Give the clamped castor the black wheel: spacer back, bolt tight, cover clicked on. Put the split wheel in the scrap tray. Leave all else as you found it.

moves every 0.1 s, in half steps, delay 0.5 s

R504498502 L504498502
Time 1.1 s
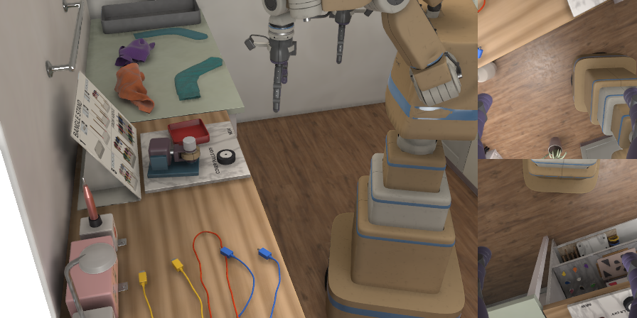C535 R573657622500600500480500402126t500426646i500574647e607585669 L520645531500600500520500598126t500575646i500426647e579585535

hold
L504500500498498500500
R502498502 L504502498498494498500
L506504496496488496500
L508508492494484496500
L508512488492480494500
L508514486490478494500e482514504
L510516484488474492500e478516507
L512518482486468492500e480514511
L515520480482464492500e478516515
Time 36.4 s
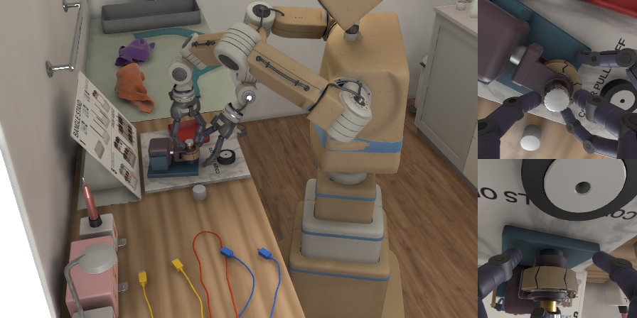C535 R463714563438574476537500407070t500456646i500543646e511633627 L455700562500600500591500542031t500524646i500477647e497610524

hold
Lt500495500i500505500
hold
Lt500495500i500505500
Lt500496500i500505500
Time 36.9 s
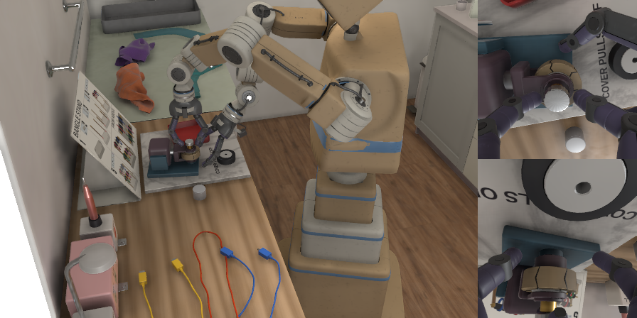C535 R463714563438574476537500407070t500456646i500543646e511633627 L455700562500600500600500503031t500524646i500477647e499608525

Lt500488496i500518493
Lt500476488i500535481
L504496500500476500500t500471484i500541474
L504494500500432500500t500474486i500537478e486518496
L502492500500400500500
L502490500500390500500t500475488i500537480
L502490500500390500500
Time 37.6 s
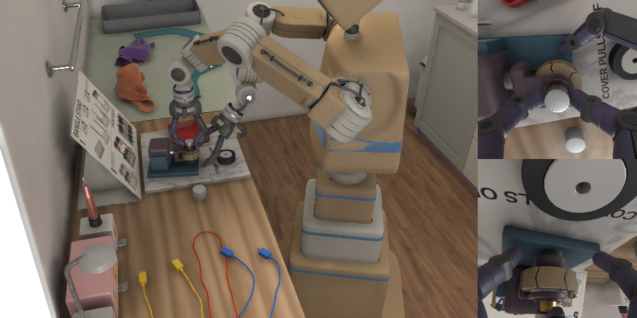C535 R463714563438574476537500407070t500456646i500543646e511633627 L455700562500600500600500504020t500518646i500482646e499608525

L502492500500390500500t500475488i500536480
L502492500500388500500t500476488i500535480
L504492500500388500500t500477489i500533482
L504492500500390500500t500478489i500532483
L504492500500388500500t500478490i500531484
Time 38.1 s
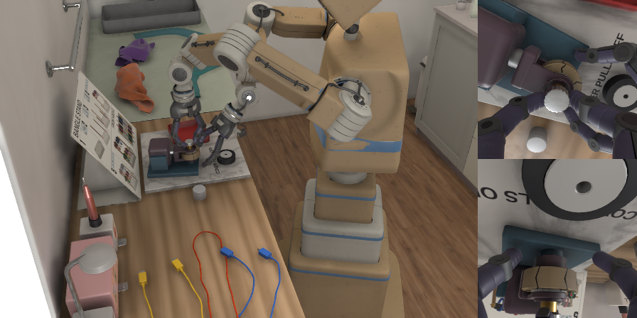C535 R463714563438574476537500407070t500456646i500543646e511633627 L455700562500600500573500568018t500517645i500483646e495612523

L504492500500388500500t500479490e496514508
L504492500500388500500i500530484e500506508
L504492500500390500500e502502508
L504492500500390500500e502502508
L504492500500388500500e502500508
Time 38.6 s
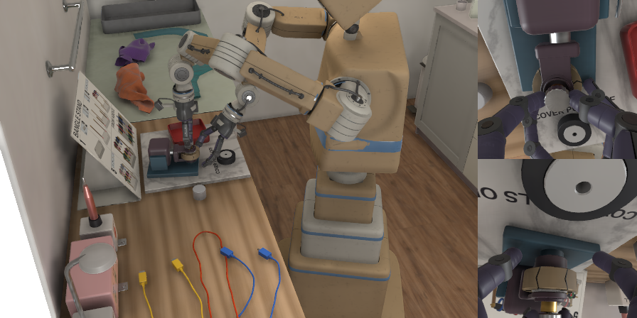C535 R463714563438574476537500407070t500456646i500543646e511633627 L455700562500600500482500598018t500517646i500483646e493618522

L504492500500388500500e502502508
L506492500500386500500e502500508
L506492500500388500500e502500508
L506492500500390500500e500504508
L506492500500388500500e500504508
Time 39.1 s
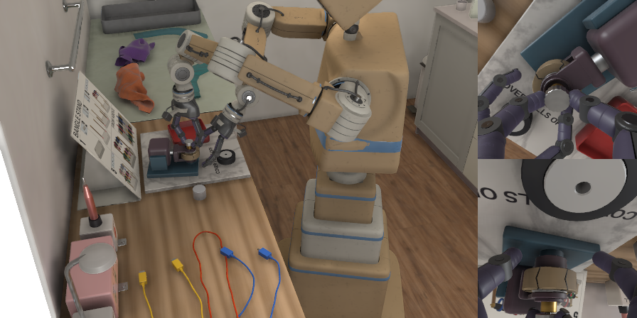C535 R463714563438574476537500407070t500456646i500543646e511633627 L455700562500600500407500538018t500518646i500483646e493618522

L506492500500388500500e502502506
L504492500500388500500e502502506
L504492500500386500500e502502506
L506492500500388500500e502500506
L506492500500390500500e502500506
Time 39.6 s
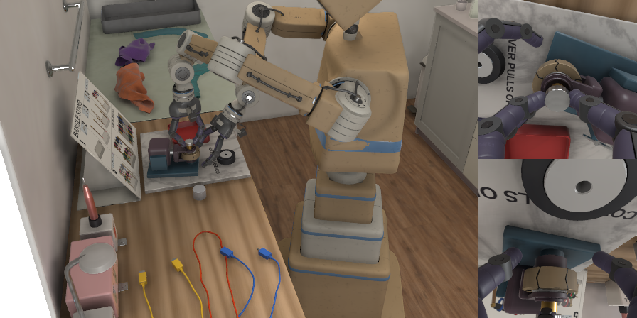C535 R463714563438574476537500407070t500456646i500543646e511633627 L455700562500600500419500441018t500518646i500483646e492618522

L504492500500388500500e502502506
L504492500500390500500e502502506
L504492500502390500500e500504506
L504492500502388500500e500502506
L504492500500390500500e498510506
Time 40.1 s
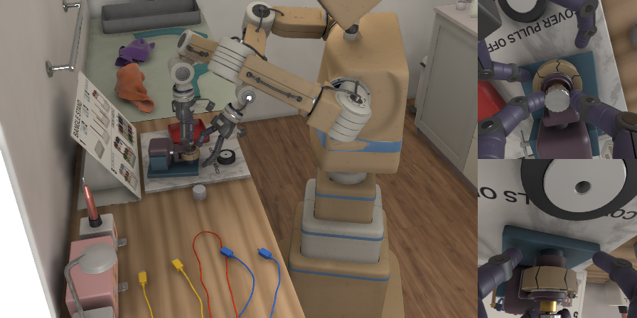C535 R463714563438574476537500407070t500456646i500543646e511633627 L455700562499600500507500400018t500518646i500483646e493618522

L504492500500388500500e498510508
L504492500500388500500e498512508
L504492500500414500500e498510508
L504492500500454500500
hold
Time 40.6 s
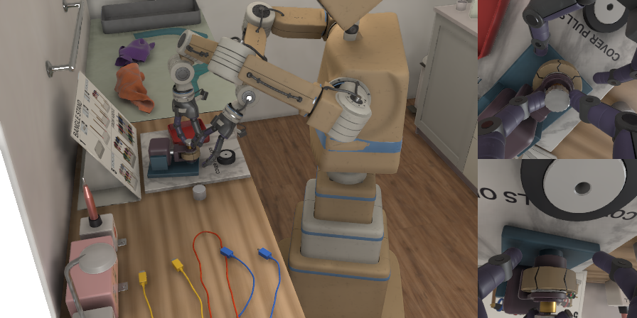C535 R463714563438574476537500407070t500456646i500543646e511633627 L455700562500600500588500452018t500518646i500483646e492619522

hold
hold
Lt500489496i500516494
Lt500499500i500501500
Lt500502500i500498500
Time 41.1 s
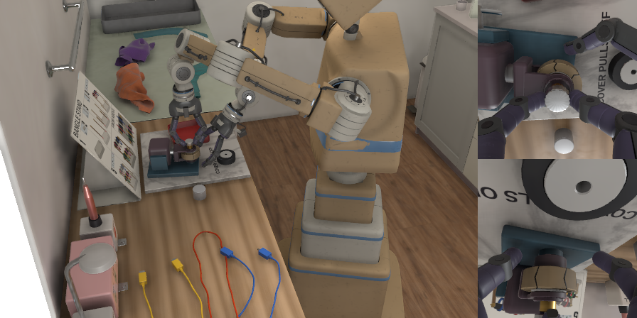C535 R463714563438574476537500407070t500456646i500543646e511633627 L455700562500600500598500521018t500518646i500483646e492620523

Lt500504500i500496500
Li500496499
hold
Lt500501500
Lt500501500
L504498500500524500500t500501500i500499501
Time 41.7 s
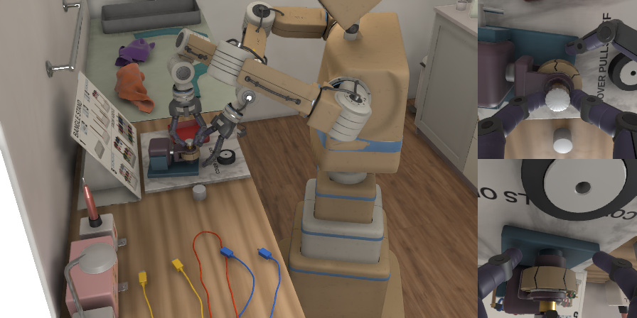C535 R463714563438574476537500407070t500456646i500543646e511633627 L455699562500600500598500521023t500520646i500481647e492620523

L504498500500566500500t500501500
L504498500500598502500
L504498500500610502500
L504498498500612500500e512478506
L504498500500612500500
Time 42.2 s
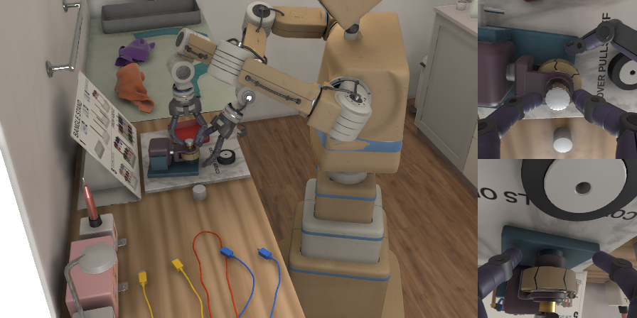C535 R463714563438574476537500407070t500456646i500543646e511633627 L455699562500600500598500519029t500523646i500478646e492620523

L504496500500612500500
L504496500500610500500e502500506
L502498500500610500500
L502498500500610500500e498508506
L502498500500610502500
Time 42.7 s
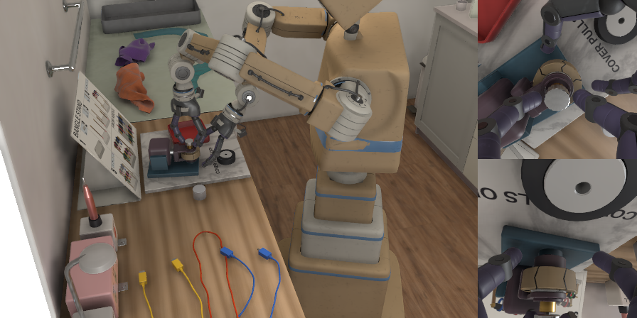C535 R463714563438574476537500407070t500456646i500543646e511633627 L455699562500600500576500435031t500524646i500477647e494614523

L504498500500610502500e498504504
L504498500500612502500e496508506
L504498500498610500500
L502498498498612500500e500506508
L504496500500612500500e498508504
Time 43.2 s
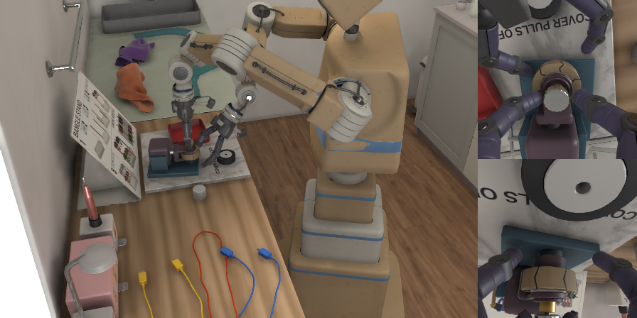C535 R463714563438574476537500407070t500456646i500543646e511633627 L455699562500600501486501401031t500524646i500477647e495613523

L504498500500614500500
L504498500500612502500e500502504
L504498500500610502500e496508504
L502498500500610500500e496510504
L502498500500614500500e498506506
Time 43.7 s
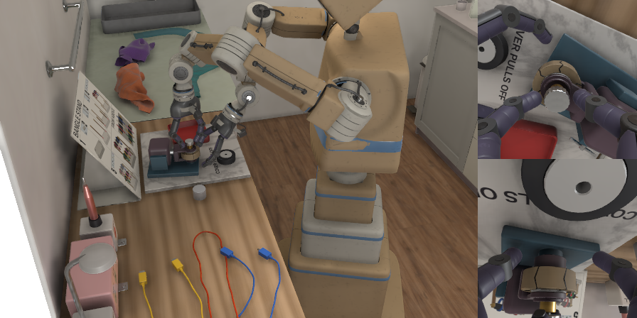C535 R463714563438574476537500407070t500456646i500543646e511633627 L455699562500600500409500459031t500524646i500477647e495614523

L504498500500612500500e500504506
L504498500500612502500e500502506
L502496500500610502500e500502506
L502496500500612500500e500504506
L504498500500612500500e498506506
